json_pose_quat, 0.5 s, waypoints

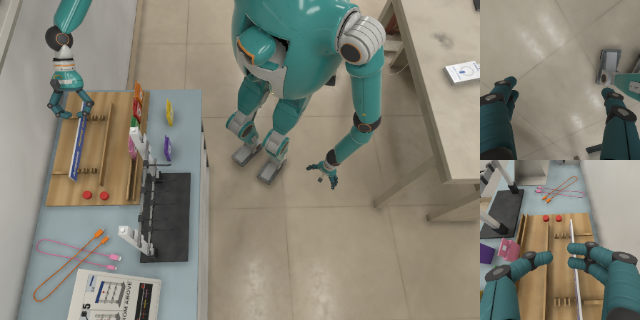R 642 -340 964, 54 46 -70, 65 -76 0, 19, tips 0 -19 129, 12 18 130, -12 18 130. L 30 364 352, 0 0 -100, 2 -100 0, 126, tips 0 75 145, 12 -74 147, -12 -74 147. Base. Camera 765 390 1916, -33 -23 -92, -62 78 3
{"right": {"position": [0.642, -0.340, 0.964], "rotation": [0.136, -0.866, -0.317, -0.362], "gripper": 0.019, "thumb": [0.000, -0.019, 0.129], "index": [0.012, 0.018, 0.130], "middle": [-0.012, 0.018, 0.130]}, "left": {"position": [0.030, 0.364, 0.352], "rotation": [0.001, 1.000, 0.012, 0.002], "gripper": 0.126, "thumb": [0.000, 0.075, 0.145], "index": [0.012, -0.074, 0.147], "middle": [-0.012, -0.074, 0.147]}, "base": [0.000, 0.000, 0.000]}

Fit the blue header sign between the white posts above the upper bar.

{"right": {"position": [0.678, -0.360, 0.875], "rotation": [0.133, -0.868, -0.316, -0.359], "gripper": 0.020}, "left": {"position": [0.030, 0.364, 0.351]}}
